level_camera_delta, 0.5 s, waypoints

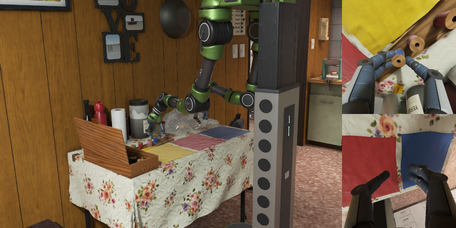R 181 529 2146, 22 95 22, 66 -31 68, 39, tips 0 -29 145, 12 27 147, -12 27 147. L -114 592 2011, 0 100 0, -100 0 1, 20, tips 0 20 144, 12 -16 146, -12 -17 146. Base. Camera 647, -1 22 98, 100 3 0

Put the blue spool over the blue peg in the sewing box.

R500500500500500500501t500500500i500500500m500500500 L492431452499487500485t500491497i500507498m500507498
